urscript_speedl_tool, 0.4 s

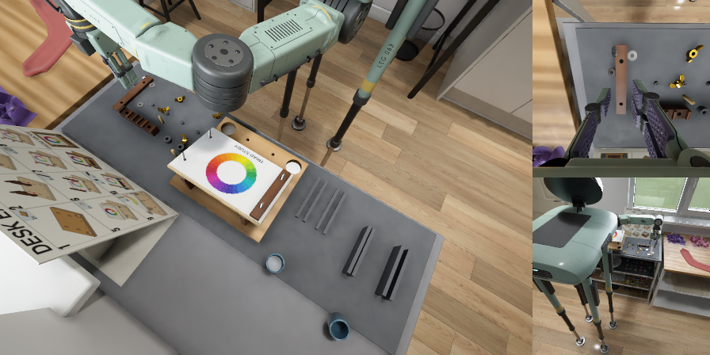R -362 516 501, 1 100 0, 84 -1 -54, 32. Base. Camera 1375, 4 92 38, 100 -5 0

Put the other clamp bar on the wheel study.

speedl(in_tool([0.000, 0.001, 0.020, 0.00, 0.00, 0.00]), a=5)
rq_move(187)
set_base([0.000, 0.000, 0.000])
